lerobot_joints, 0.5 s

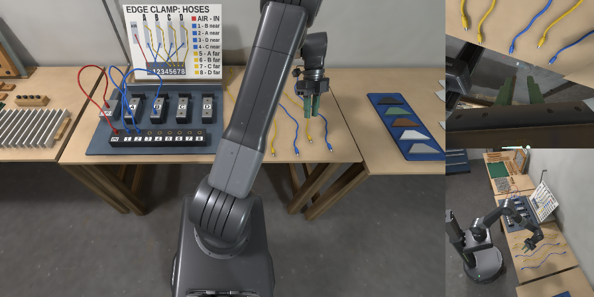R joints 25 50 74 -19 86 -46, 436 -322 970, -56 -9 -82, 41 -89 -18, 26. Torso joints 483. Base. Head 0 55. Camera -96 -2 1514, 57 0 -82, 0 -100 0
{"j1.pos": 24.9, "j2.pos": 49.8, "j3.pos": 73.9, "j4.pos": -18.8, "j5.pos": 86.1, "j6.pos": -46.4, "grip.pos": 24, "t1.pos": 483.1, "forward.pos": 0.0, "left.pos": 0.0, "turn_left.pos": 0.0, "pan.pos": -0.1, "tilt.pos": 55.0}

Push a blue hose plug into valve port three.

{"j1.pos": 33.0, "j2.pos": 61.7, "j3.pos": 66.8, "j4.pos": -29.4, "j5.pos": 85.6, "j6.pos": -36.1, "grip.pos": 24, "t1.pos": 483.1, "forward.pos": 0.0, "left.pos": 0.1, "turn_left.pos": 0.0, "pan.pos": 0.0, "tilt.pos": 55.0}
